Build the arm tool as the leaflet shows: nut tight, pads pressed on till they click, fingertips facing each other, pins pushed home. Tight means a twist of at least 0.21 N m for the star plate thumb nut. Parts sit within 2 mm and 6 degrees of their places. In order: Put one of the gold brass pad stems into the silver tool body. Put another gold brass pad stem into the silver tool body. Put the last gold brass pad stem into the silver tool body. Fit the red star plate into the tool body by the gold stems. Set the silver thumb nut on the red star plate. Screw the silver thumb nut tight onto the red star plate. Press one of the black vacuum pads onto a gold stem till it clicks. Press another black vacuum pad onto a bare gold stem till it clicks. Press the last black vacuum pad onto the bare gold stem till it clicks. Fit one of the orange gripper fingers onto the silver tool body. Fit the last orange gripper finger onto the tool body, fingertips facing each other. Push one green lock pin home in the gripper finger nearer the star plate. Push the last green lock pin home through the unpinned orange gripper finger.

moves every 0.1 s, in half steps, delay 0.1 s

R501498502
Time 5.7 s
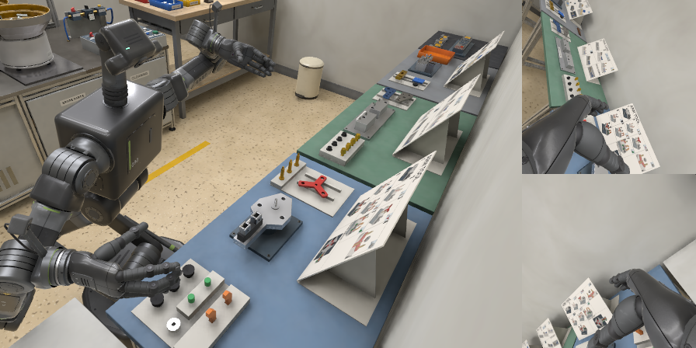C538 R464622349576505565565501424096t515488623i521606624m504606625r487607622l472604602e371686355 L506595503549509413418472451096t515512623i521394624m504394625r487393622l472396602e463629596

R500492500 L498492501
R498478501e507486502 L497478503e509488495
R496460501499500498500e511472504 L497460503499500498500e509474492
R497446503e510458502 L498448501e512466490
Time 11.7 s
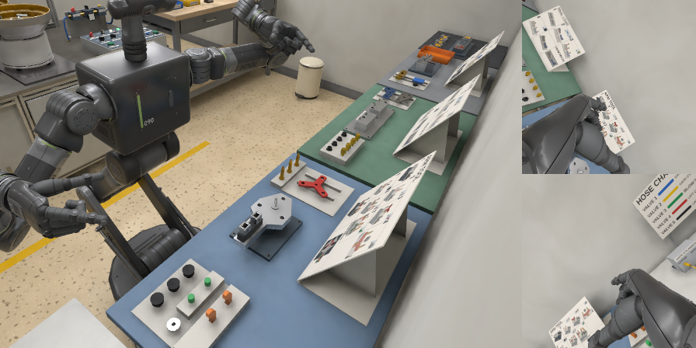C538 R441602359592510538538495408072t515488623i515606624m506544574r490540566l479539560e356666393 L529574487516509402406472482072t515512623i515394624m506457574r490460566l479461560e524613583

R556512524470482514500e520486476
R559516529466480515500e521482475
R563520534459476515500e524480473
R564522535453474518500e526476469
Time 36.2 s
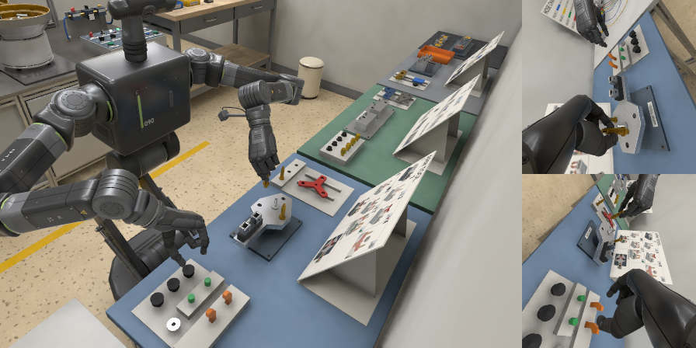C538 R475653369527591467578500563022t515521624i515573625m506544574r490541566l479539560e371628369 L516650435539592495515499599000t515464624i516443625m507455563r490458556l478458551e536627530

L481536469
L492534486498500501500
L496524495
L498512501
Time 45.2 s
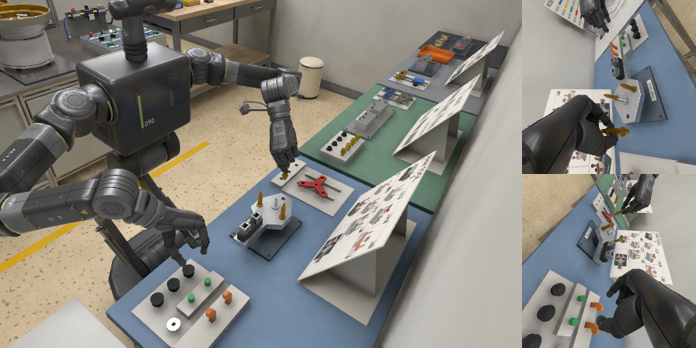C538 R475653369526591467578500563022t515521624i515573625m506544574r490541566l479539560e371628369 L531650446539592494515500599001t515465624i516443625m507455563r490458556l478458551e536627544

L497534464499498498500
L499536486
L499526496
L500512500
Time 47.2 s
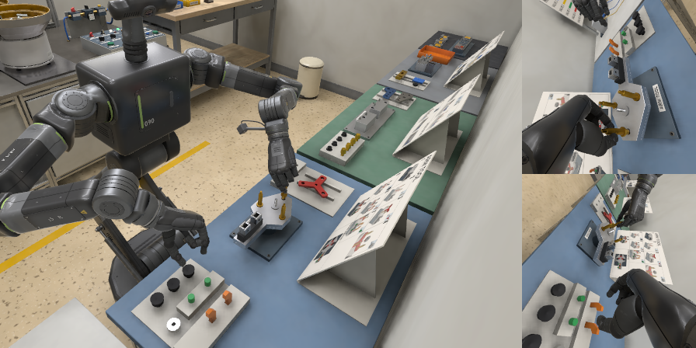C538 R475653369527591467578500563022t515521624i515573625m506544574r490541566l479539560e371628369 L531659437539592493514502599001t515465624i516443625m507455563r490458556l478458551e535633537

L498506501
L500504503
hold
hold
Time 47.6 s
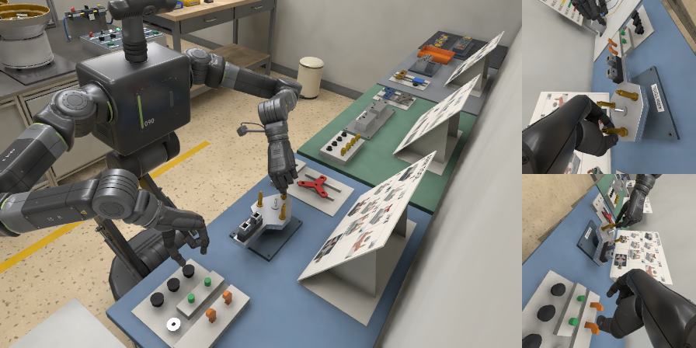C538 R475653369527591467578500563022t515521624i515573625m506544574r490541566l479539560e371628369 L531660436539592493514502599001t515465624i516443625m507455563r490458556l478458551e535634537

hold
L500502503
L500504503
L500506503
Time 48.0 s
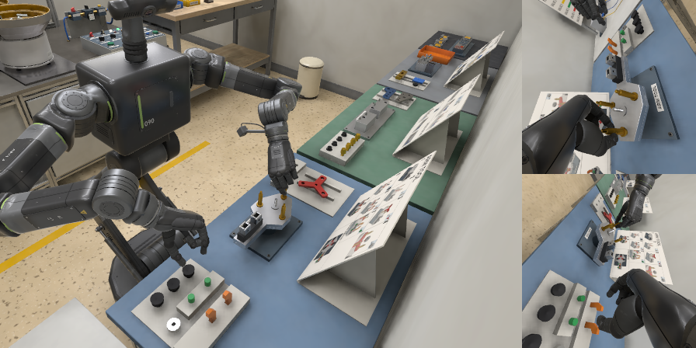C538 R475653369527591467578500563022t515521624i515573625m506544574r490541566l479539560e371628369 L531661436539592493514502599001t515465624i516443625m507455563r490458556l478458551e535634537

L500506503
hold
hold
hold
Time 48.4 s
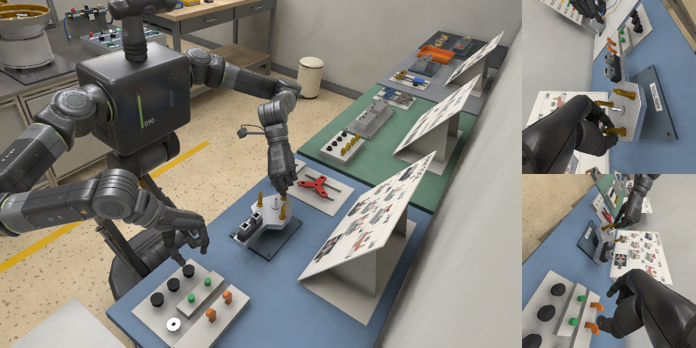C538 R475653369527591467578500563022t515521624i515573625m506544574r490541566l479539560e371628369 L531662436539592493514502599001t515465624i516443625m507455563r490458556l478458551e535635537

Lt501494498i501506498
L500496503t500499500i500501500e503492503
Lt500501500i500499500
L500494503t500501500i500498500
L497486503t500502500i500498500
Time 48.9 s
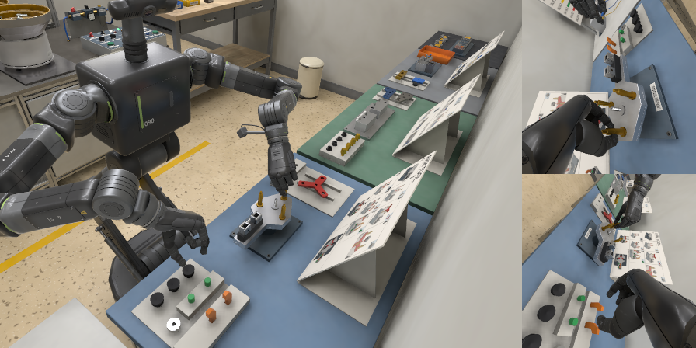C538 R475653369527591467578500563022t515521624i515573625m506544574r490541566l479539560e371628369 L531662436539592493514502599003t515466625i516441626m507455563r490458556l478458551e535633538

L500472503t500499500i500501500
L506458511500504500500t500504500i499495500m500500501r500500501l500500501
L516452520501506502500t500510500i499490500m500502504r500500503l500502504
L535462541501512504500t500515500i499484500m500503505r500501503l500501503
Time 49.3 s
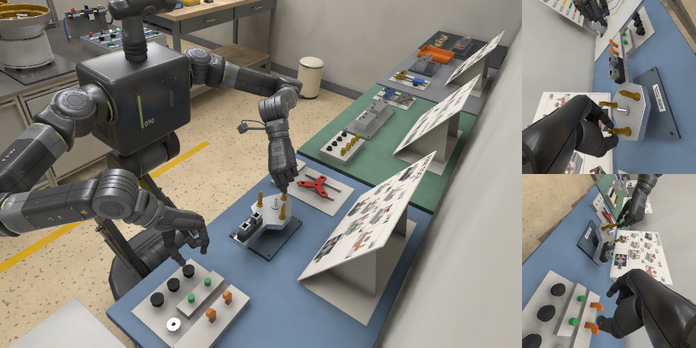C538 R475653369527591467578500563022t515521624i515573625m506544574r490541566l479539560e371628369 L531657437539592493515501599005t515467625i516440626m507455563r490458556l478458551e535631538

L553482560503518507500t500517500i499483500m500500505r500502507l501502505
L566508572505522509500t500518500i500483500m499500506r500501505l500500503
L570528577505524509500t500518500i500483500m499499506r500500504l500500503
L571542579503526510500t500517500i500484500r500500502l501500502
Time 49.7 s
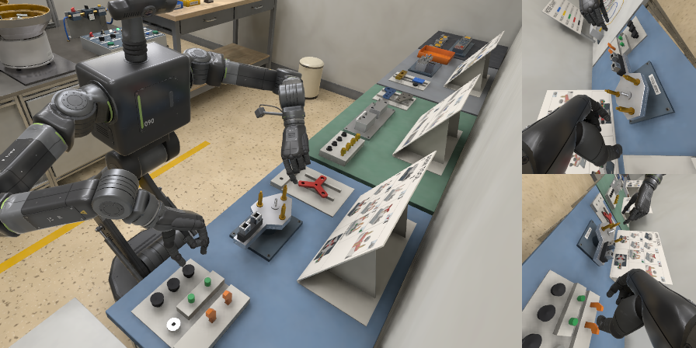C538 R475653369527591467578500563022t515521624i515573625m506544574r490541566l479539560e371628369 L541653447534594491526500596034t515487625i515419626m507456570r490460563l478460556e535629549

L569548576505528509500r500500502l501500502
L569552576505528509500
L566552572505526509500r500500501l500501501
L556552563505524509500
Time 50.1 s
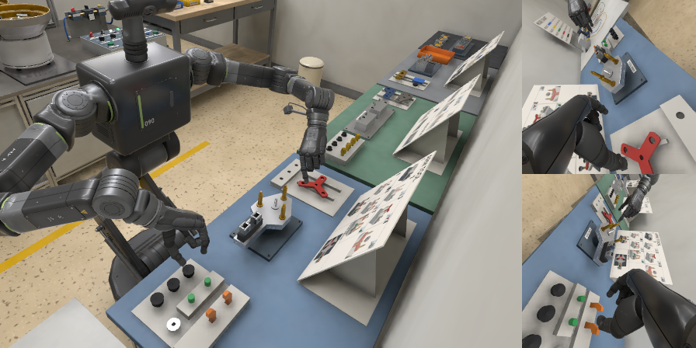C538 R475653369527591467578500563022t515521624i515573625m506544574r490541566l479539560e371628369 L555663463525596488545500589059t515504625i515403626m506456574r490460565l479460559e532632560

L542552549505522506500e499510496
L527542530504516505500e501506492
L513528516503510503500
L502514506
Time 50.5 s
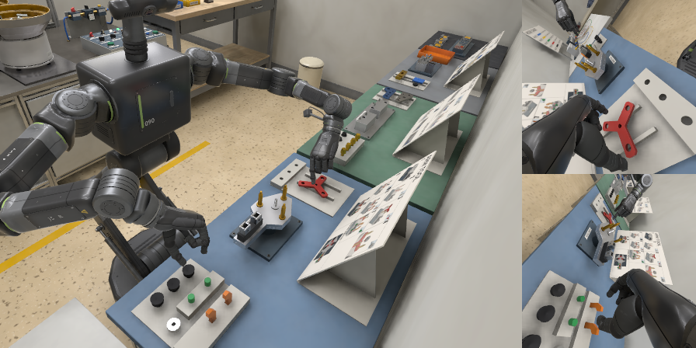C538 R475652369527591467578500563022t515521624i515573625m506544574r490541566l479539560e371628369 L565674474517598487558501582059t515504625i515403626m506456574r490460566l478461559e531634561

hold
hold
hold
hold
hold
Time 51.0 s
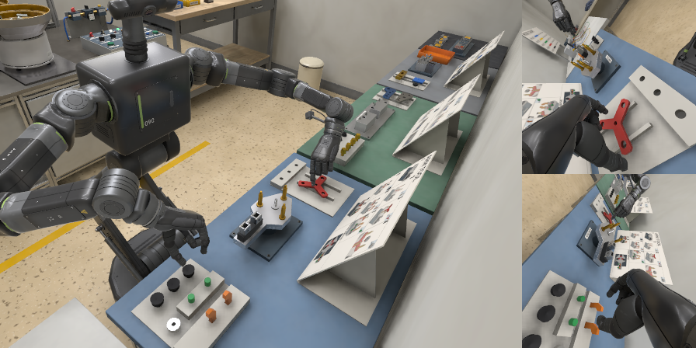C538 R475653369527591467578500563022t515521624i515573625m506544574r490541566l479539560e371628369 L565676474517598487559500581059t515504625i515403626m506456574r490460566l478461559e531635561

L499496498
hold
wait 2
L498506501
L498514501
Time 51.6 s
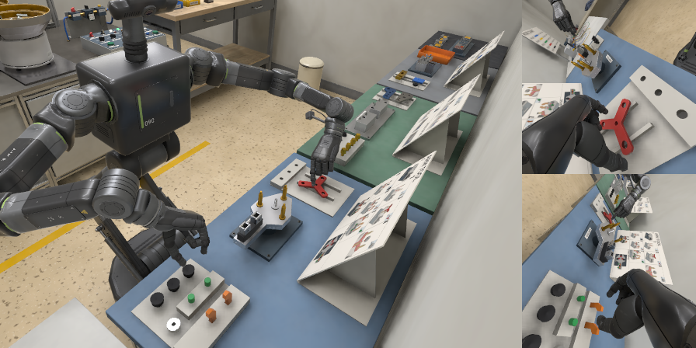C538 R475653369527591467578500563022t515521624i515573625m506544574r490541566l479539560e371628369 L565676474517598487559500581059t515504625i515403626m506456574r490460566l478461559e531635560

L498522501
L498524501t500499500i500501500
L498520501t500496500i500503500
L498512501
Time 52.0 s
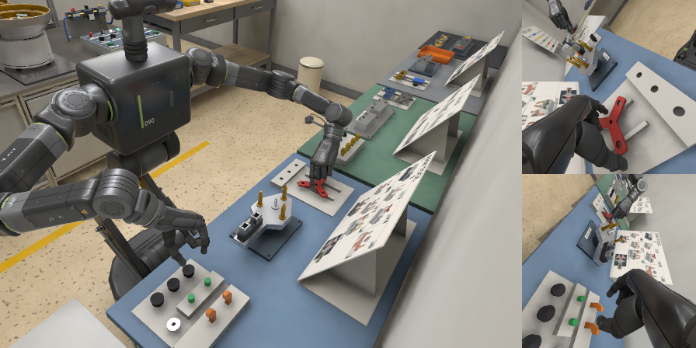C538 R475653369527591467578500563022t515521624i515573625m506544574r490541566l479539560e371628369 L565681474517598487559500581058t515503625i515404626m506456574r490460566l478461559e531637560

Lt500497500i500503500
L497500500t500497500
Lt500497500i500502500
L498498501i500502500
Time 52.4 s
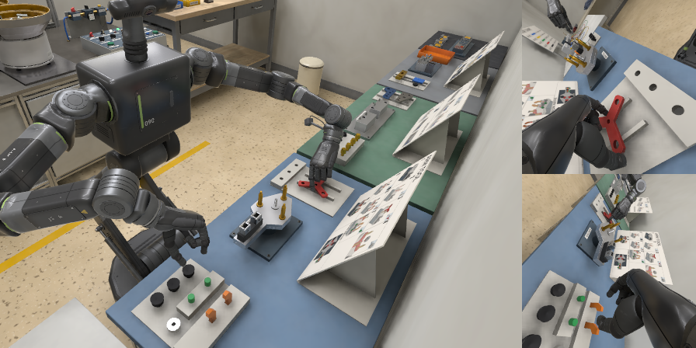C538 R475653369527591467578500563022t515521624i515573625m506544574r490541566l479539560e371628369 L565682474517598487559500581052t515499625i515408626m506456574r490460566l478461559e531637560

Lt500497500
Lt500502500i500498500
Lt500497500i500502500
Lt500492500i500508500m500500497r500500497l501499498
Lt501489500i501511500l501499497
Li501510501m500500497r500500497
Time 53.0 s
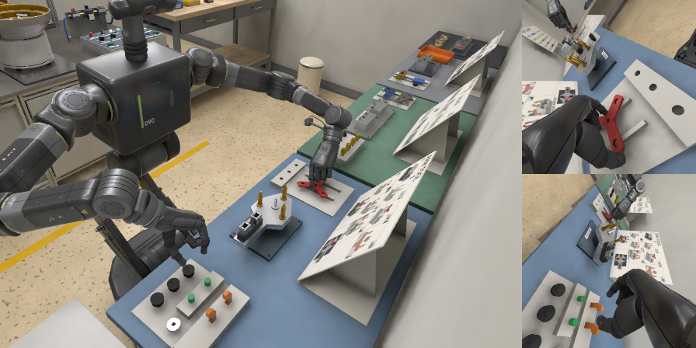C538 R475653369527591467578500563022t515521624i515573625m506544574r490541566l479539560e371628369 L565682474517598487559500581048t515496625i515409626m506456572r490460564l479461558e531637560

L498496501t500489500i501512500m501500497r500500497l501500498
L498488501m501500497l501500498
L497478500m500500497r500500497l500500498
L495456497t500488500m500500497l500500498
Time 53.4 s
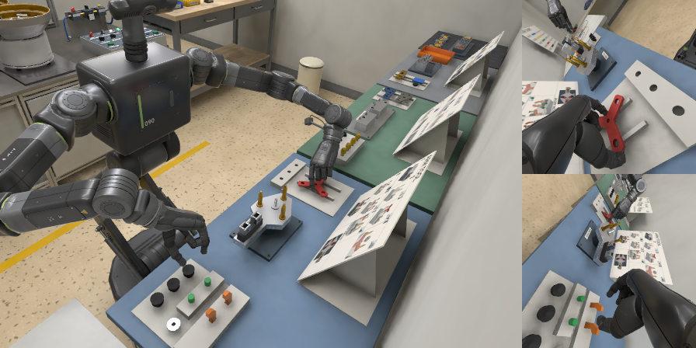C538 R475653369527591467578500563022t515521624i515573625m506544574r490541566l479539560e371628369 L565681474517598487559500581048t515496625i515410625m507456569r490460561l479460555e531637560

L488434489m500500497r500499497l500500498
L476422476
L463422463m500500497r500499498l500499498
L450426448e513472472
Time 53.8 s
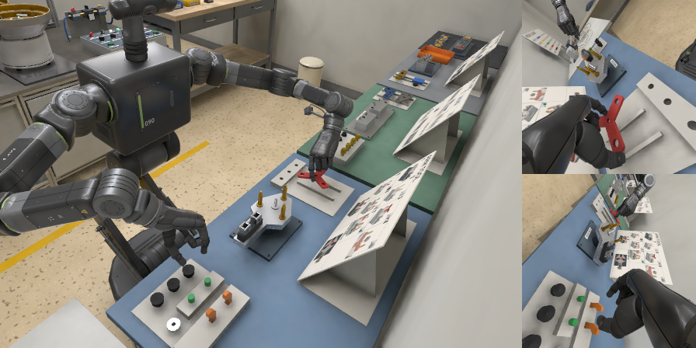C538 R475652369527591467578500563022t515521624i515573625m506544574r490541566l479539560e371628369 L562668470517598487559500581048t515496625i515410625m507456565r490459558l479460553e532634559

L443432438
L436436433m500499499r500499499l500499499
L436442433
L435452432
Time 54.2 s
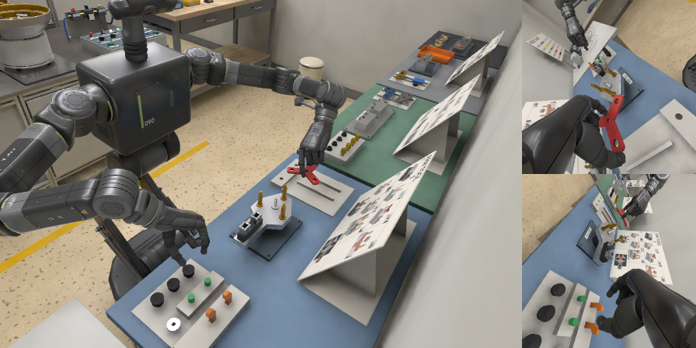C538 R475653369527591467578500563022t515521624i515573625m506544574r490541566l479539560e371628369 L550655457517598488559500581048t515496625i515410625m506455563r490458557l478459551e535629552

L432466429r499499499
L431482427e505486439
L431494427
L440508438
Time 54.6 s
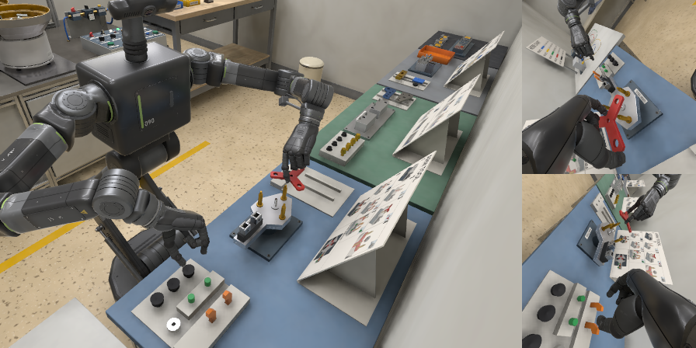C538 R475653369527591467578500563022t515521624i515573625m506544574r490541566l479539560e371628369 L536649441517598488559500581048t515496625i515410625m506455563r490457556l478458551e536626539

L451516452
L470518473
L486514489
L496508498
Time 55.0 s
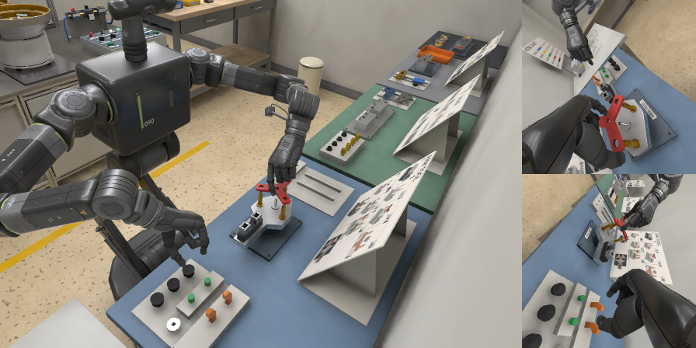C538 R475653369527591467578500563022t515521624i515573625m506544574r490541566l479539560e371628369 L528653432517598488559500581048t515496625i515410625m506455563r489457556l478458551e536627530

hold
hold
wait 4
L501498504
hold
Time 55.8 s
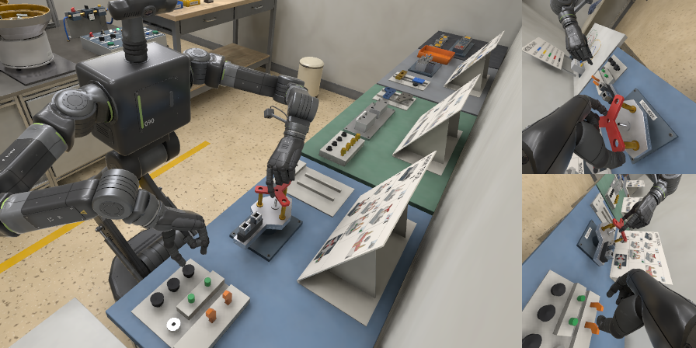C538 R475653369527591467578500563022t515521624i515573625m506544574r490541566l479539560e371628369 L527653432517598487559500581048t515496625i515410625m506455563r489457556l478458551e536627530

hold
hold
L501500504501500502500
L501504504503500503500
L501506504
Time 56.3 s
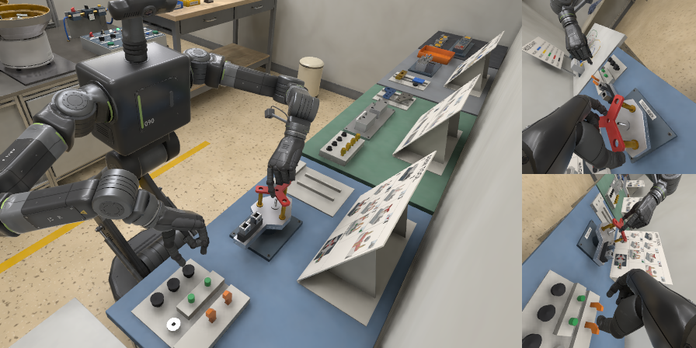C538 R475653369527591467578500563022t515521624i515573625m506544574r490541566l479539560e371628369 L528654432516598488559500581048t515496625i515410625m506455563r489457556l478458551e536628530

L500508503t502488500
L500512503
L500516503
L500512503
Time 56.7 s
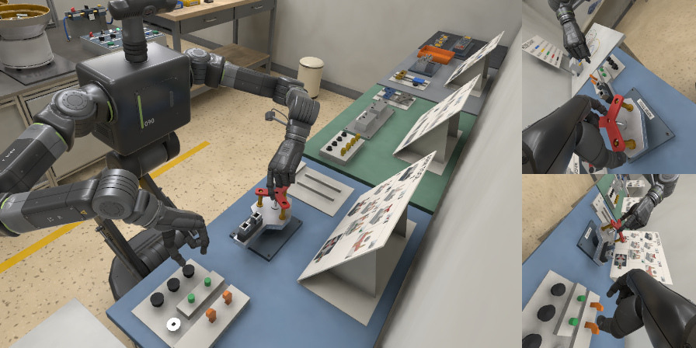C538 R475653369527591467578500563022t515521624i515573625m506544574r490541566l479539560e371628369 L528657432515598489559500581048t517496625i515410625m506455563r489457556l478458551e535629530

L500508503
hold
hold
L500498503t499488500
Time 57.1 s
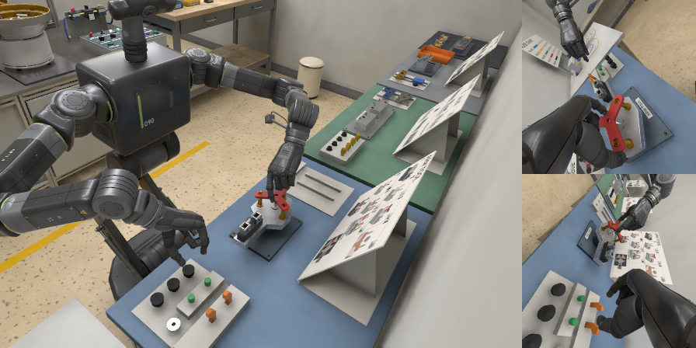C538 R475653369527591467578500563022t515521624i515573625m506544574r490541566l479539560e371628369 L528659432515598489559500581048t517495625i515410625m506455563r489457556l478458551e535630530

hold
hold
hold
L500502503
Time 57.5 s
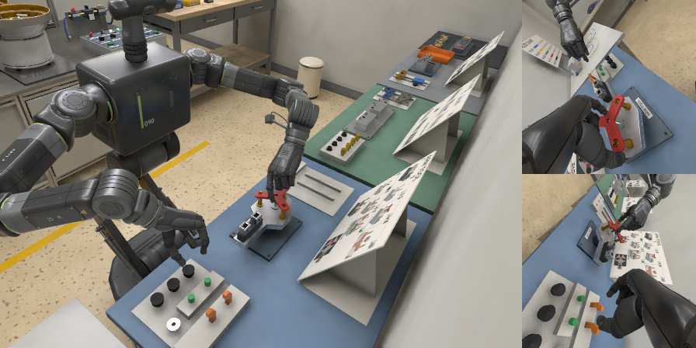C538 R475653369527591467578500563022t515521624i515573625m506544574r490541566l479539560e371628369 L528659432515598489559500581048t515495625i515410625m506455563r489457556l478458551e535630530

L500508503
L500518503
L500522503
L500526503
